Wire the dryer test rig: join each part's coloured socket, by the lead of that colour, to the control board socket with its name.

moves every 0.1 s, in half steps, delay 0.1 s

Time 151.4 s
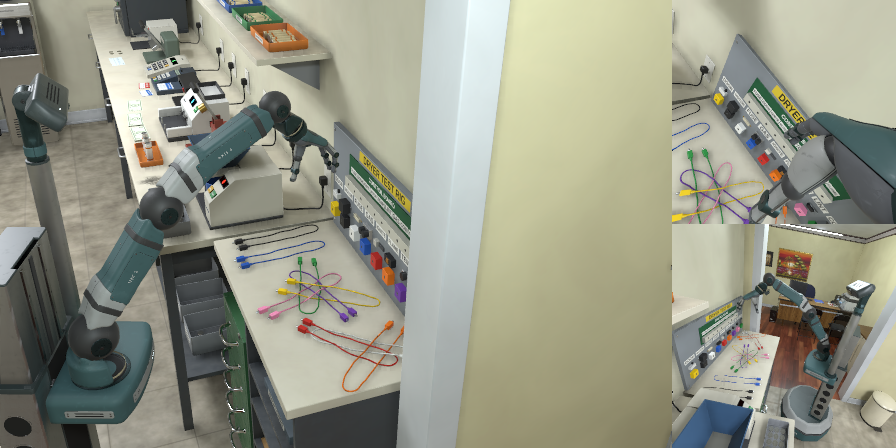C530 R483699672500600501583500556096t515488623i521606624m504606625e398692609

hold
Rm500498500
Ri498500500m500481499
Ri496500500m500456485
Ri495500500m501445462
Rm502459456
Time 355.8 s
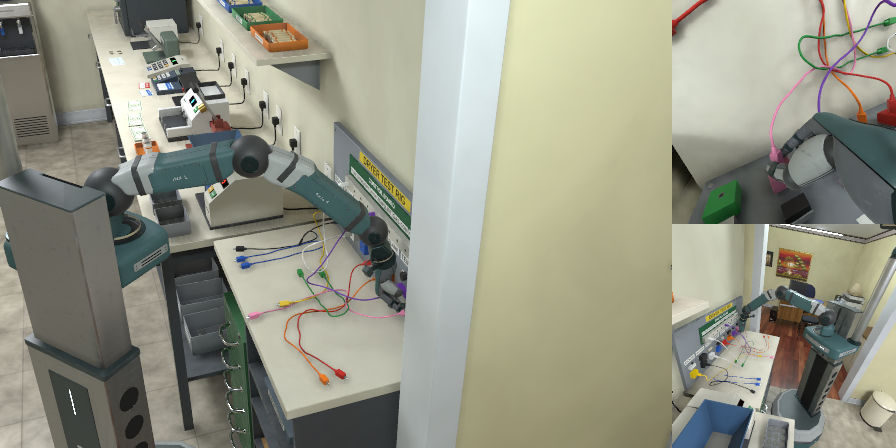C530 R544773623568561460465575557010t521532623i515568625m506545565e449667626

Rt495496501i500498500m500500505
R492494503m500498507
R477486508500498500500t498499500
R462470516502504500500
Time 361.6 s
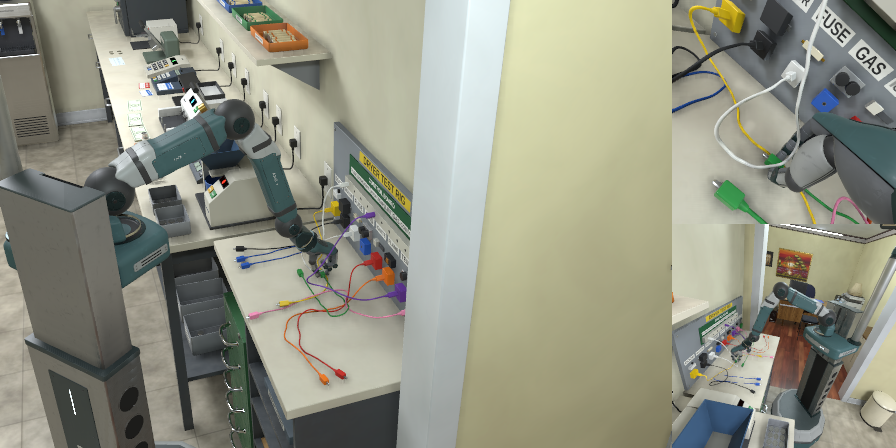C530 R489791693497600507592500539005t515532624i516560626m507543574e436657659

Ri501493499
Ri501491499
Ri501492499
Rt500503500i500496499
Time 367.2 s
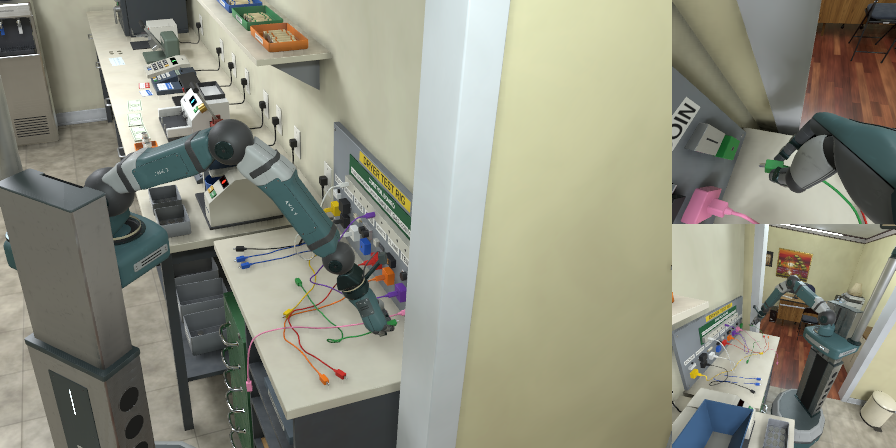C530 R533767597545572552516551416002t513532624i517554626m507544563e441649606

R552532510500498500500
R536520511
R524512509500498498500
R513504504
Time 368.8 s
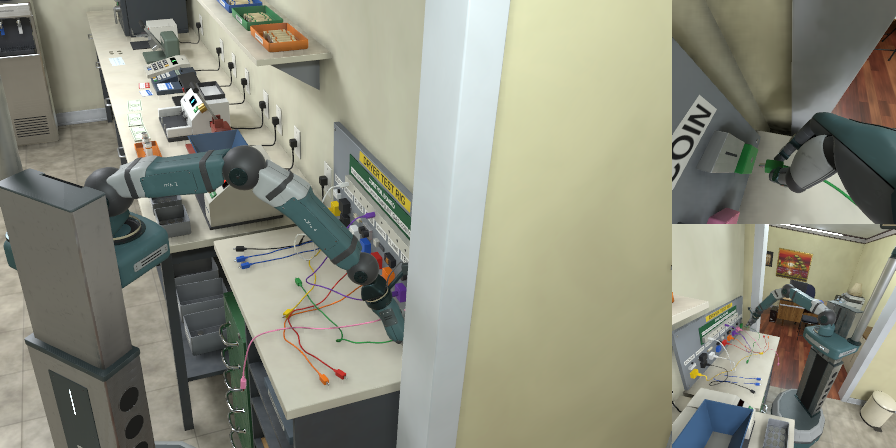C530 R544774599544572553517552416002t513532624i517554626m507544563e447665607

R506500499
R514502498
R514502500
R510502502
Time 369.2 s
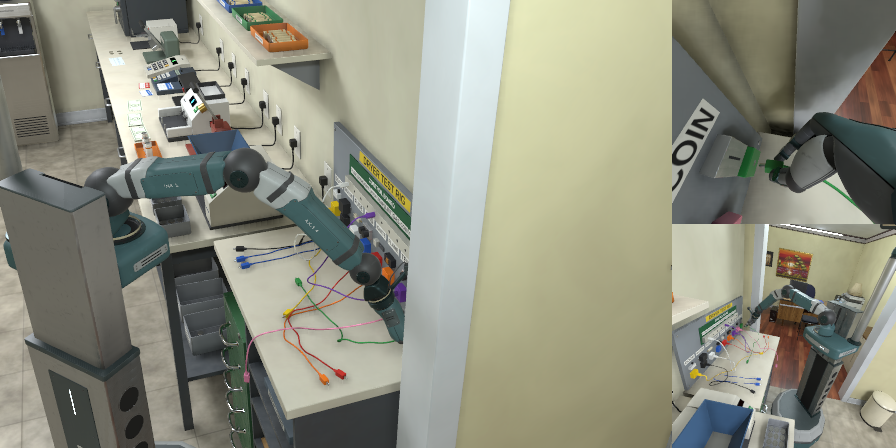C530 R546774599544572553517552416002t513532624i517554626m507544563e448667607

R509498503
R509500503
R509500503
R507500503502502502500
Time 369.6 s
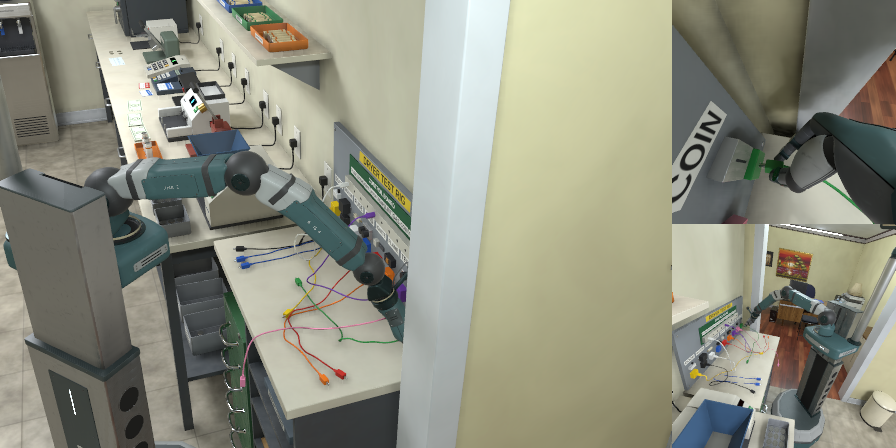C530 R548774599544572554517552416002t512532624i517554626m507544563e448669607

R507498505505504505500
R509496509505506507500
R511494508505508507500
R509494509505508505500
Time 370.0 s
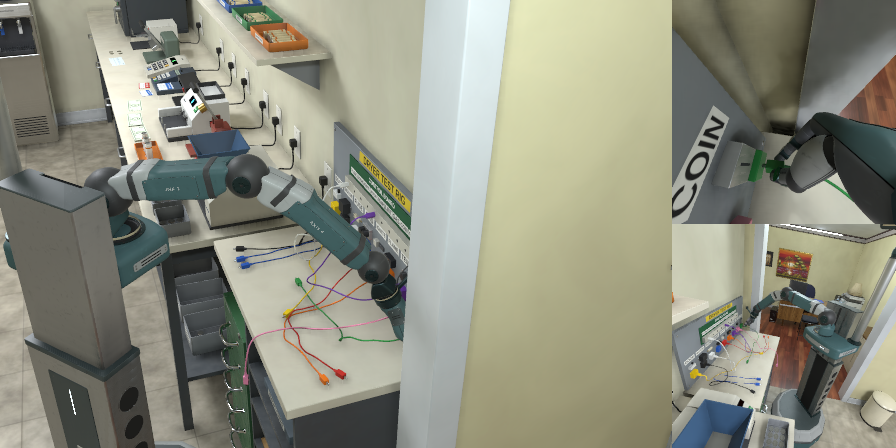C530 R549774600543572554510556417002t511533624i516554626m507544563e449671607

R507494509
hold
R507498507500500500500
hold
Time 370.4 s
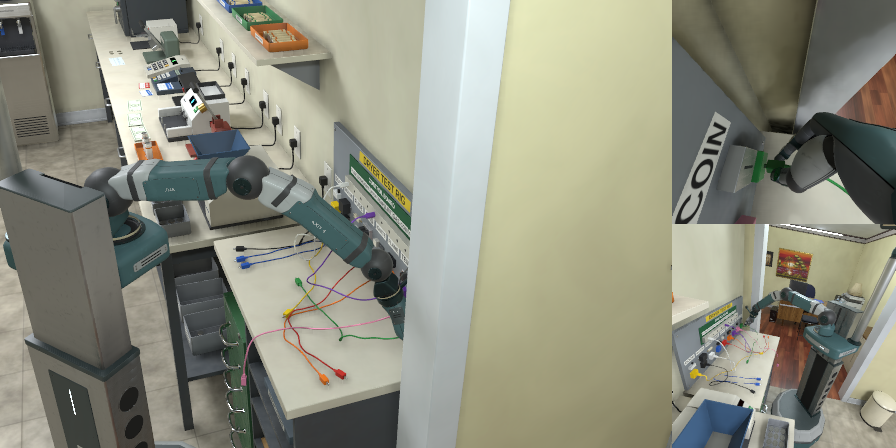C530 R549774600543572554508557418002t511533624i516555626m507544563e449672608

hold
hold
hold
hold
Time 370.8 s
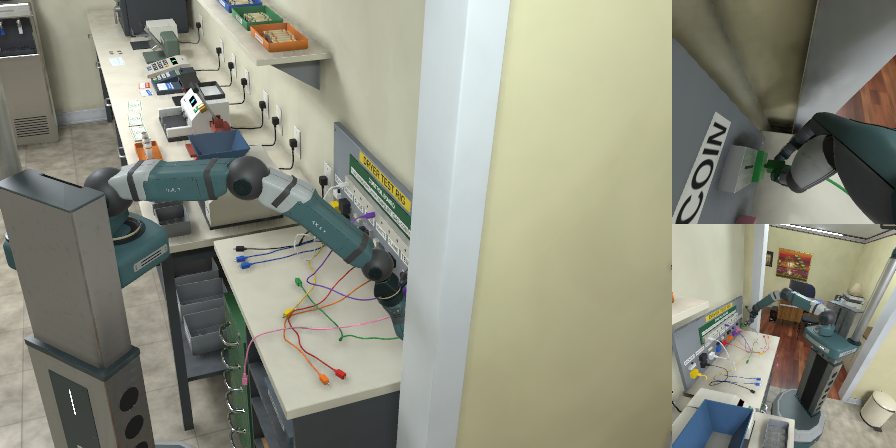C530 R549774600543572554508557418002t511533624i516555626m507544563e449672608

hold
hold
R509496509497496496500t508528489i506468484m500501499
R512496512497494494500t509530488i507466482
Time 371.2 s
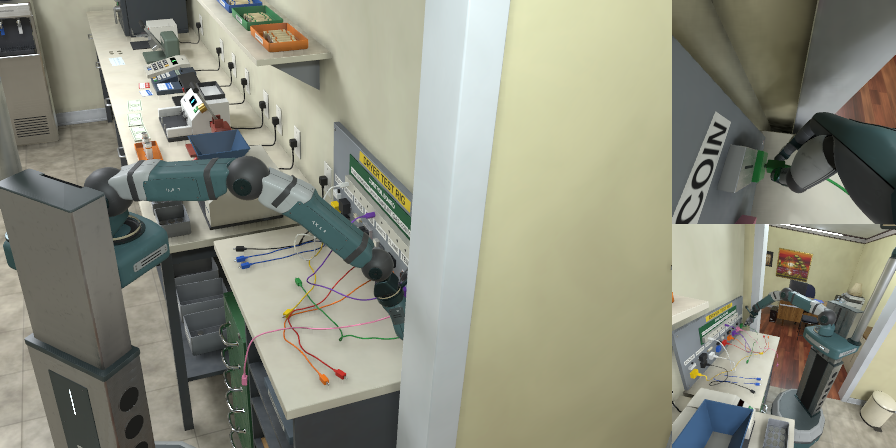C530 R549774600543572554509556418002t511534624i516555626m507545563e449672608

R514496514500498498500
R516496514502504502500
R516494512505506505500
R518494513505506505500
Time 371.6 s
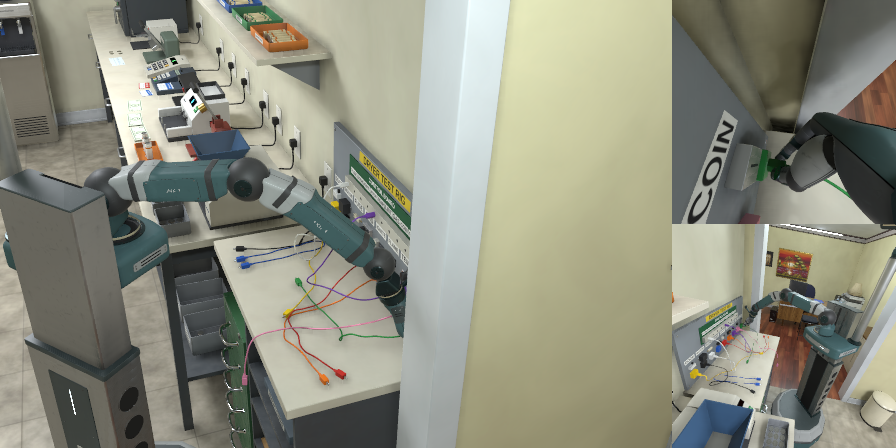C530 R550773601542572554507557418001t511535624i516556627m507545562e449673608

hold
R514496512502502500500t509529487
R514496512
hold
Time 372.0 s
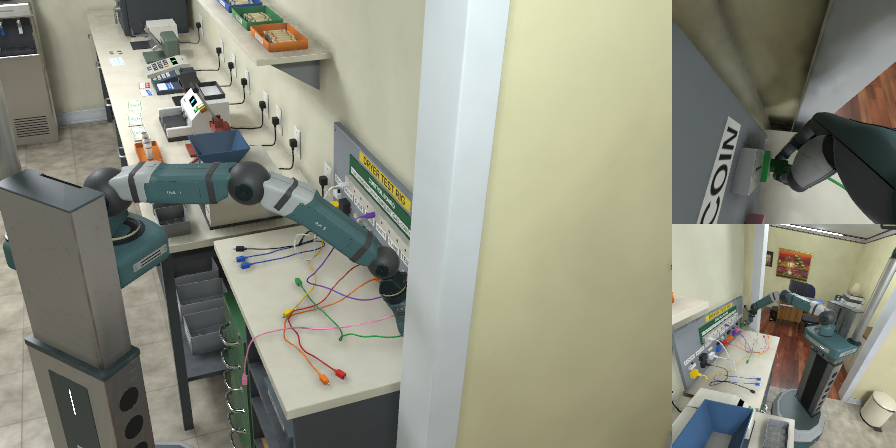C530 R551773601542573555503559419000t508537623i516557627m507545562e450675608

hold
hold
R507498505495492491500
R500500502489484483500
R498500500489484483500
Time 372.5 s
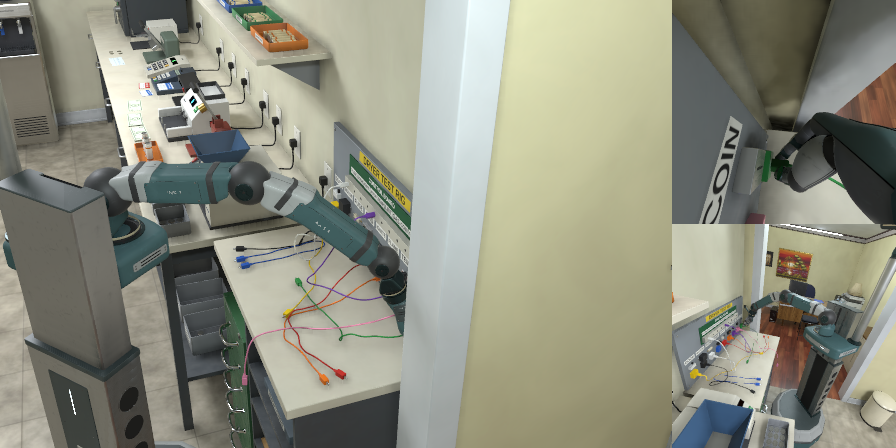C530 R551773601542572555508557418000t508537623i516557627m507545562e449673608

R498500500492490487500
R498500502
R498500502498498498500t507528488
R500500500
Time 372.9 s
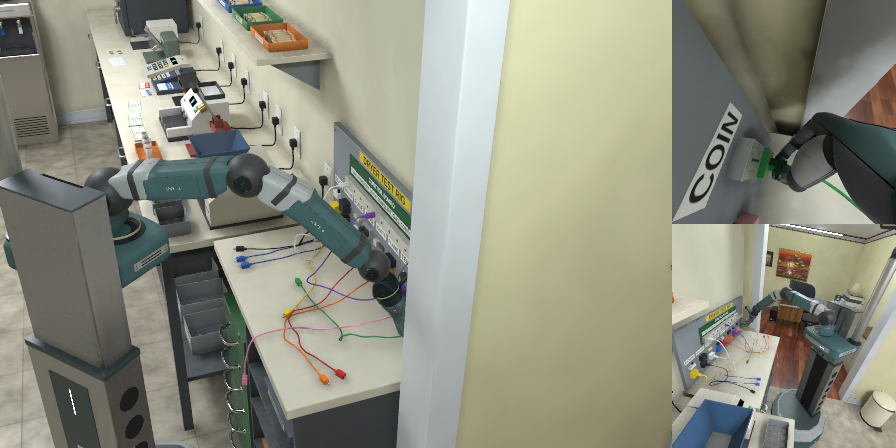C530 R551773601544571554517553417001t511536623i516557627m507545562e449670608

hold
hold
Rt504522491i505472488
Rt502508498i502490497
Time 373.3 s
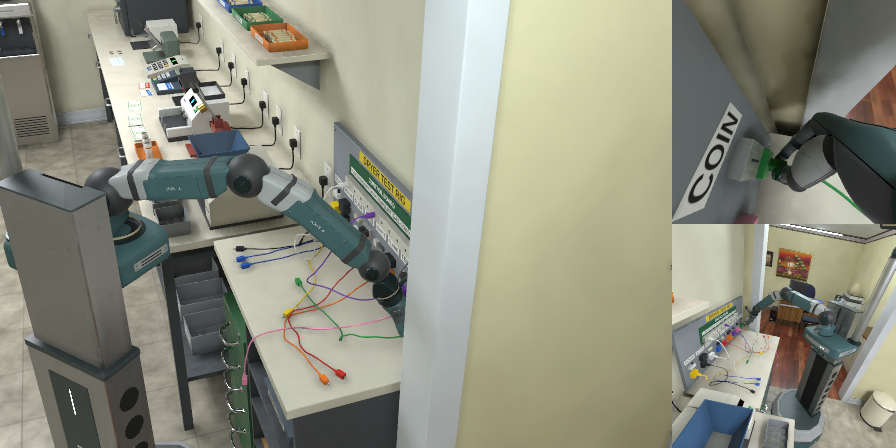C530 R551773601544572554517553417001t510535623i516557627m507545562e449671608

R498498502t500499500i499501500
Rt500497500i499503500
R500500502t500495500i499505500
Rt503490500i499511498m500499505
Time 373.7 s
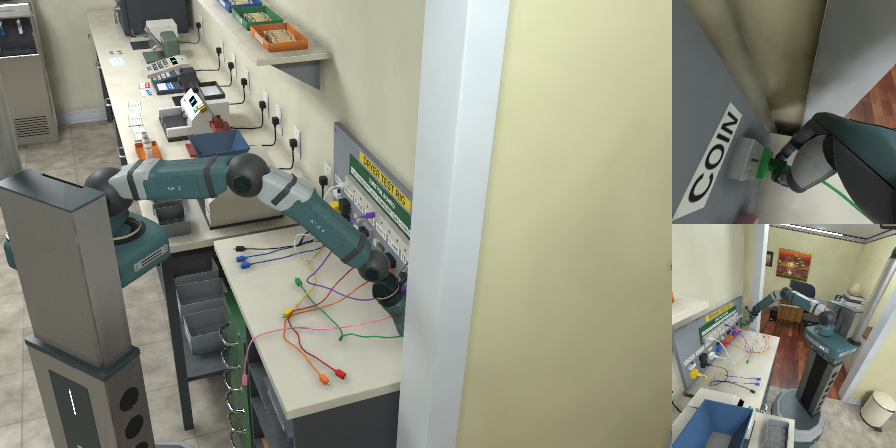C530 R551773601544572554517553417004t510533624i515559627m507545562e449670608

Rt504493501i499509498m500498507
Rt504498501i500505499m500499508
R498498498i500499500m500500504
R489488492t501503500m499501503
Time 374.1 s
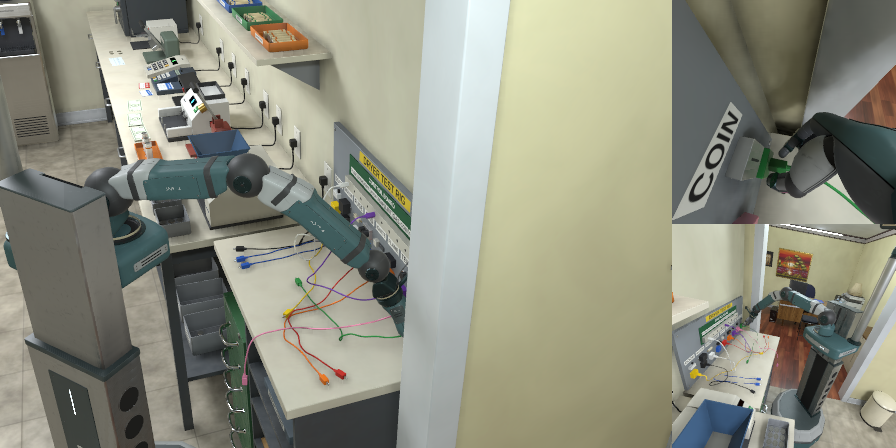C530 R551773601544572554517552417015t514526625i515568626m507544570e449670608

R478476485500502498500m499500502
R455466484497500496500t501501500m500500502
R434466492495496495500m500500502
R414480507491490491500m500500502
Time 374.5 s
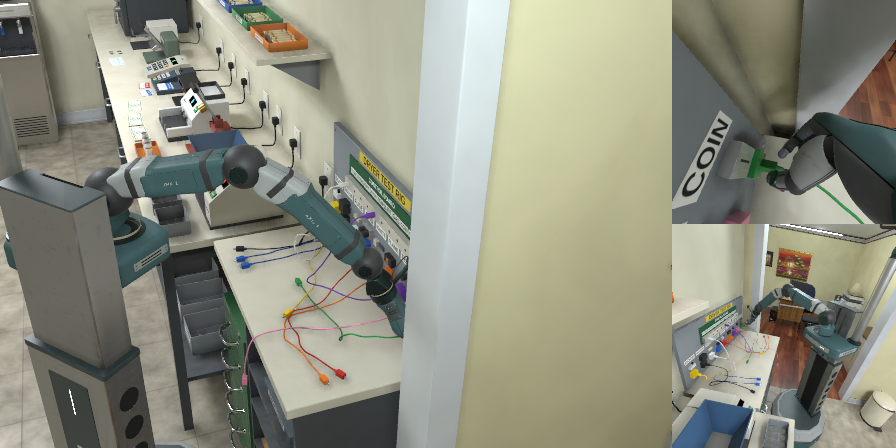C530 R546769599545572553518551416012t515528624i515566626m506544572e446662607

R402496523488484490500
R398502532486480488500
R396504534486478488500
R394502534486480488500
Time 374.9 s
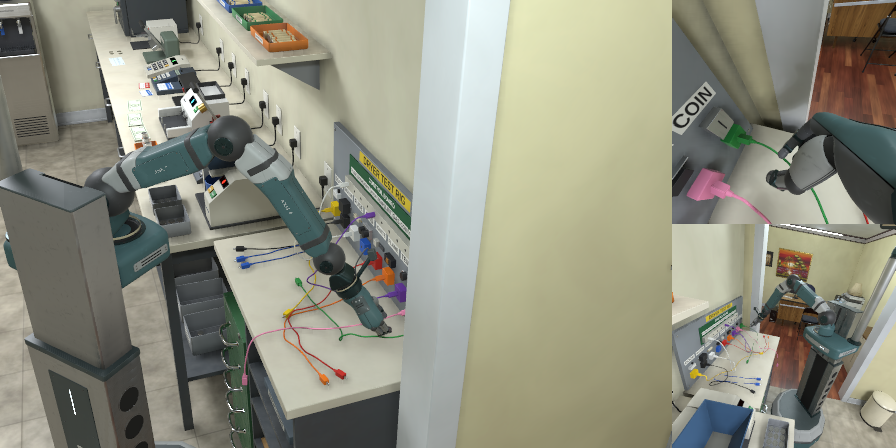C530 R523767603545572552533541415012t515528625i515566626m506544574e438644608

R396502536486480488500
R396502536484480486500
R396502536484480486500
R396502538484480486500
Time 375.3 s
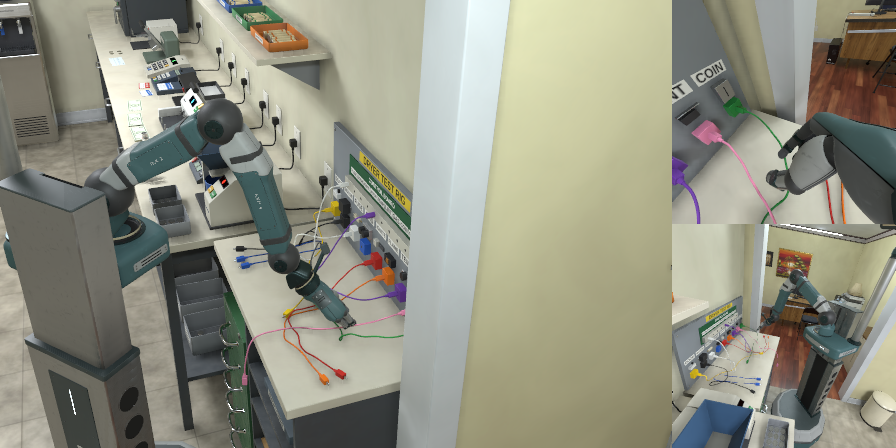C530 R500767609545574550548527417012t515528625i515566626m506544574e435638610

R398504537484480486500
R398508535482480489500
R400512535482480489500
R404520533484482488500
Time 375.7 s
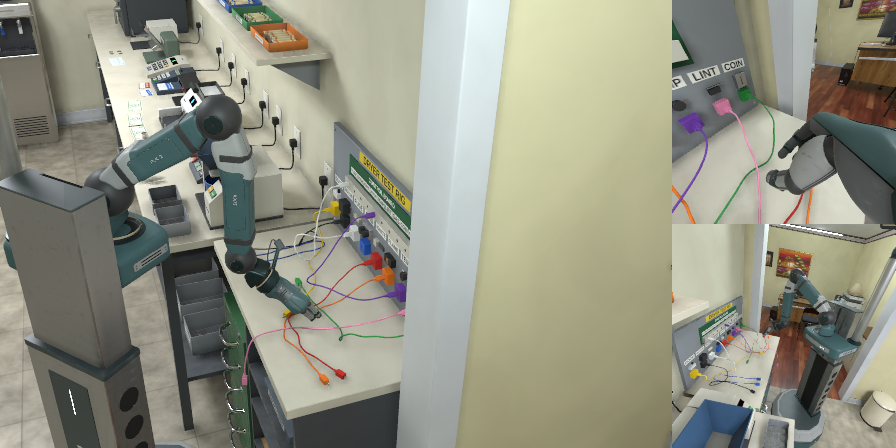C530 R478768616545576547562511423012t515528625i515566626m506544574e436640612

R413528527488486488500
R435536514493492493500
R460542502497498496500
R477536497
